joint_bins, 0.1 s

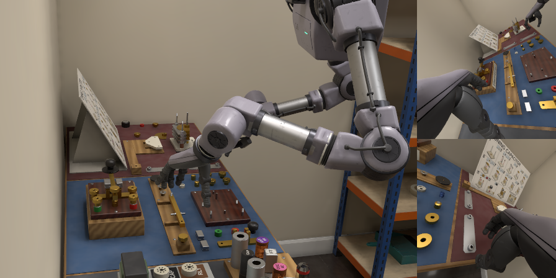R joints -38 4 112 -19 -37 34, 261 -324 53, 5 -2 -100, 94 -32 6, 44, tips 15 18 124, 23 76 125, 5 76 125, -11 40 66, -27 38 59. L joints -17 37 127 56 -68 -30, 369 289 188, 3 -4 -100, -64 77 -5, 96, tips 15 12 123, 26 -105 124, 5 -106 125, -16 -106 122, -40 -102 103. Torso joints 564. Base. Camera 390 1381 721, -5 -94 -34, -100 3 5

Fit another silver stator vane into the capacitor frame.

131 121 121 122 133 129 112 128 129 128 128 127 128 128 127 128 128 128 128 128 128 128 128 129 128 129 129 128 255 128 128 128 128 128 128 128 128 128 128 128 128 128 128 128 128 128 128 128
